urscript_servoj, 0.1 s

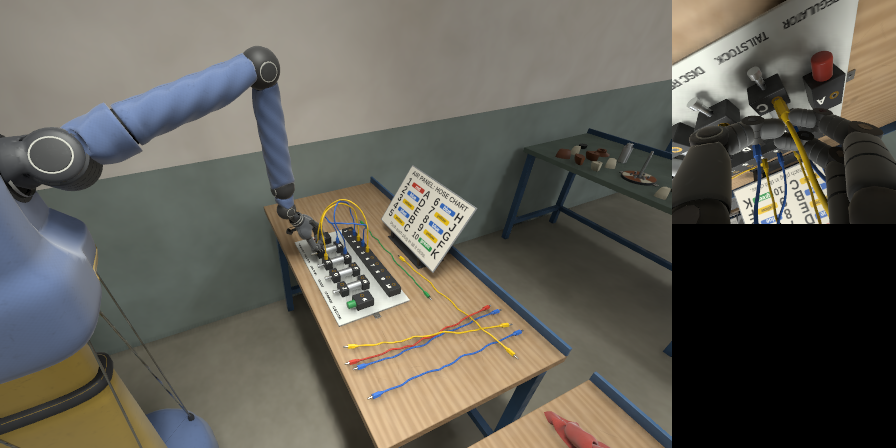R joints -33 112 -52 108 -8 -33 134, 230 -947 929, 6 -55 -84, 86 -39 32, 0, tips 0 -10 158, 15 14 159, -15 -1 156. Torso joints 925. Base. Camera -890 -530 1847, 75 -33 -57, -42 -91 -2
servoj([-0.5782, 1.9539, -0.9030, 1.8891, -0.1317, -0.5803, 2.3341])
rq_move(255)
set_thumb([0.000, -0.010, 0.158])
set_index([0.015, 0.014, 0.159])
set_middle([-0.015, -0.001, 0.156])
set_torso([0.925])
set_base([0.000, 0.000, 0.0000])

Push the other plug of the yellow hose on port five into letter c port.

servoj([-0.5862, 1.9215, -0.8777, 1.8651, -0.1535, -0.5793, 2.3197])
set_thumb([0.000, 0.009, 0.143])
set_index([0.015, -0.011, 0.148])
set_middle([-0.015, -0.009, 0.150])
set_torso([0.923])
set_base([0.000, 0.000, 0.0001])
